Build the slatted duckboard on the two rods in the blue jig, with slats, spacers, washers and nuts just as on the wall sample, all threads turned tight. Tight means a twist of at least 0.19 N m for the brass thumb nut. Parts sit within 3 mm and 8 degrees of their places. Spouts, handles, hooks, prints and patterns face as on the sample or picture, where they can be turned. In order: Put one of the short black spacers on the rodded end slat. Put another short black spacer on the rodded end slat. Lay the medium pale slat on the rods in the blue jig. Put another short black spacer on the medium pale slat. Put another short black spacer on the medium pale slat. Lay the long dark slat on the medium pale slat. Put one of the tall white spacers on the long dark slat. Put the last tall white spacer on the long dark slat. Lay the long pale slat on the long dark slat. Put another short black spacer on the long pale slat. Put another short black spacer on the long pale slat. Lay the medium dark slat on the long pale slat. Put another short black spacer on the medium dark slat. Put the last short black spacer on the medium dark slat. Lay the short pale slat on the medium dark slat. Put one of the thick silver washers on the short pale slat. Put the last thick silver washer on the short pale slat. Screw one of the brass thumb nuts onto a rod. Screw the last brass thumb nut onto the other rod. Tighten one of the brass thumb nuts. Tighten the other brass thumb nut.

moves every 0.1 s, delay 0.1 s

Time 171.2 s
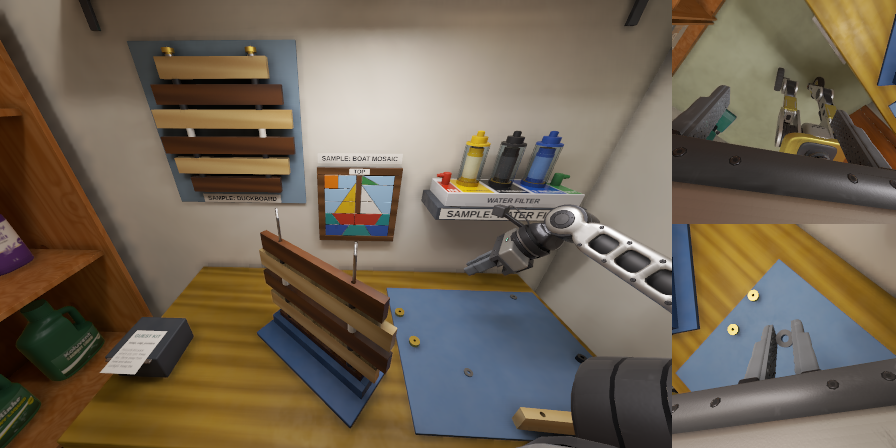C528 R583592365452580536560500580017e620558274 L420536258500600500585500553110e388508200 E468529

R455468498500491500500e498490519
R455469498500491500500e497489521
R455470498500492501500e496486523
R454470497500492501500e495483525
R453471497500491500500e493481527
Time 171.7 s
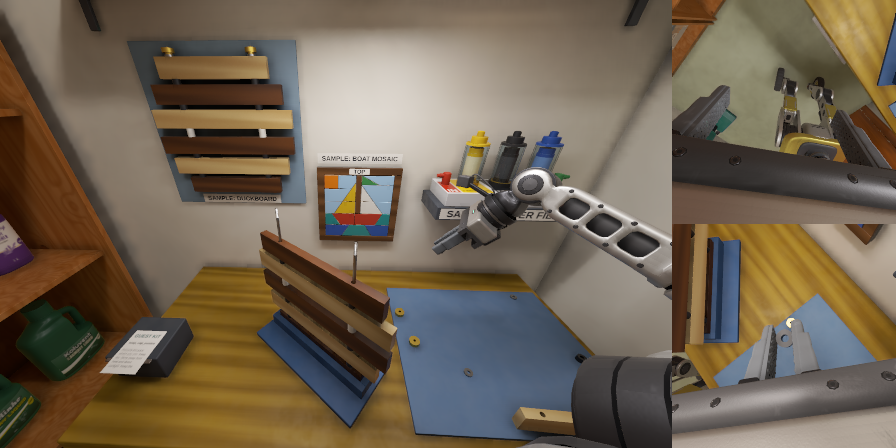C528 R558575363447580528547500588017e618550285 L420536258500600500585500553110e388508199 E468529

R452473497500491500500
R452474498500491500500
R452475497500491501500
R451476497500491501500
R450477497500491500500
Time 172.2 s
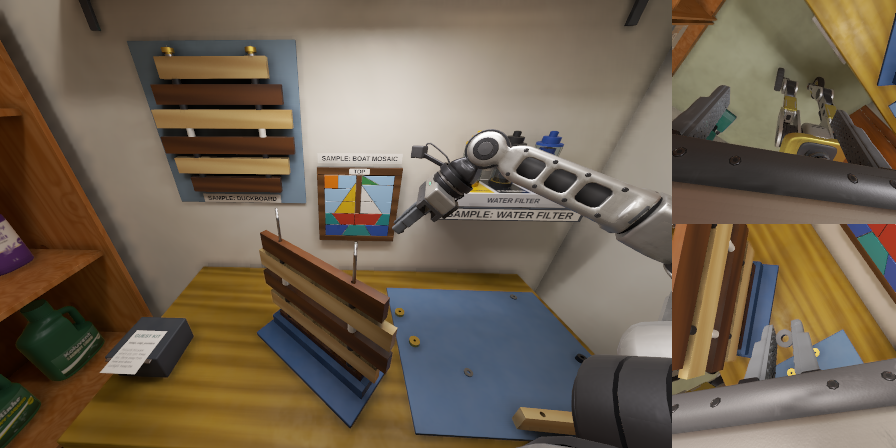C528 R532561362443580519531500595017e612536301 L420536258500600500585500553110e388508200 E468529

R450479497500490500500
R450480497500490501500
R449481497500490501500e469469525
R449482497500491500500
R449482497501491500500
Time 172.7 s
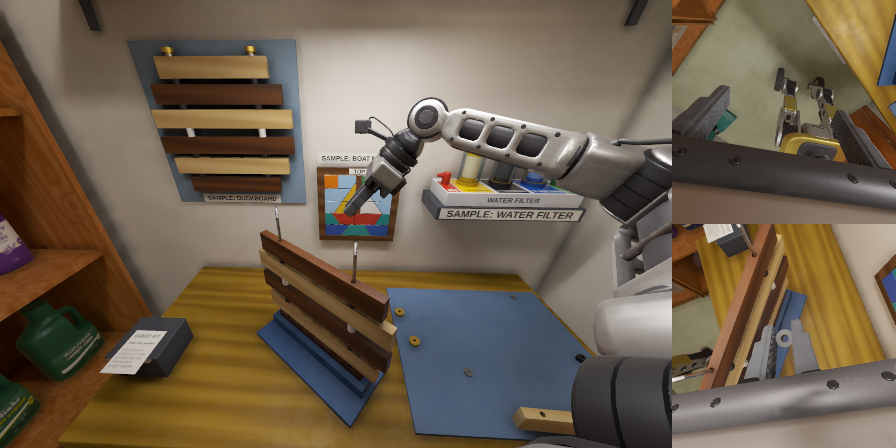C528 R505550360441580508514500599017e596520315 L420536258500600500585500553110e388507199 E468529

R449483497501491500500
R449482497500490501500
R449483497500491501500e456481515
R454490497500492500500e458485512
R462498498500493500500e465492509
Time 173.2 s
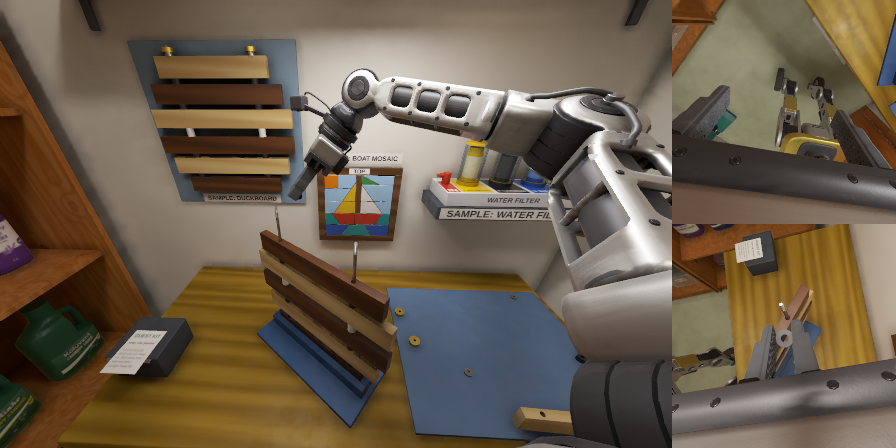C528 R478542358440580498496500600017e573510324 L420536258500600500585500553110e388507200 E468529

R478507499500496501500
R492512500
R499509500
R500503500500499500500
R500500500
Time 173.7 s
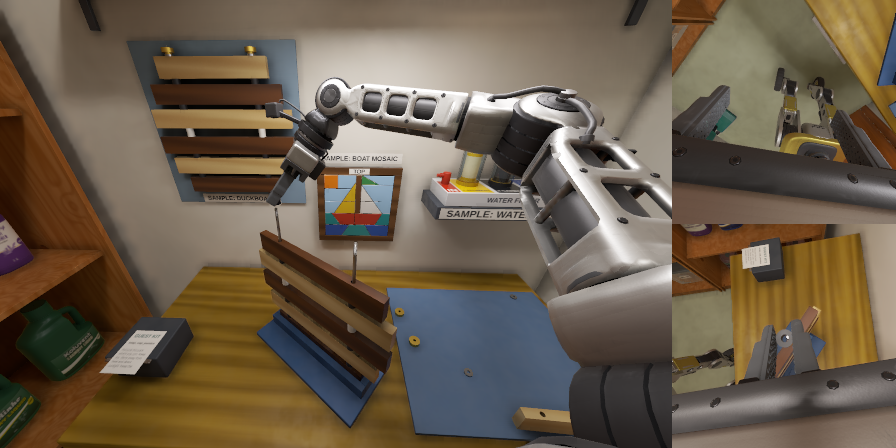C528 R471546357440580495492500600017e568511326 L420536258500600500585500553110e388508199 E468529

hold
hold
R501504501
R500508501
R500511501
R500511500
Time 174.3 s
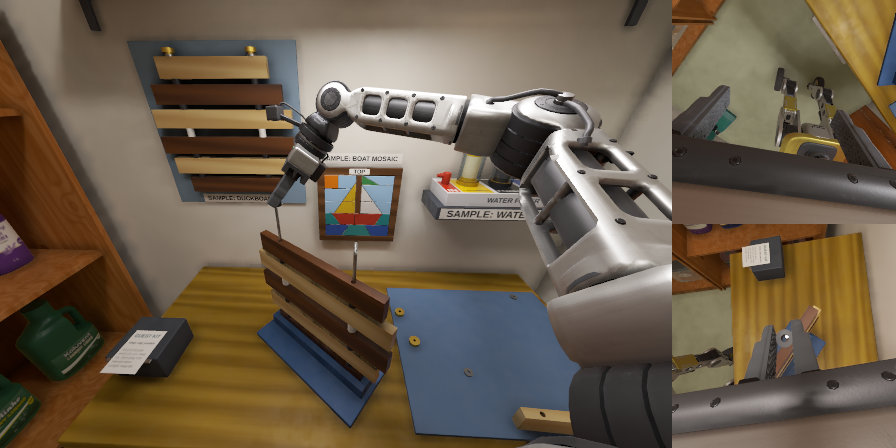C528 R471548358440580495492500600017e568512327 L420536258500600500585500553110e388508199 E468529

R500512500
R501517500
R501521501
R501524501
hold
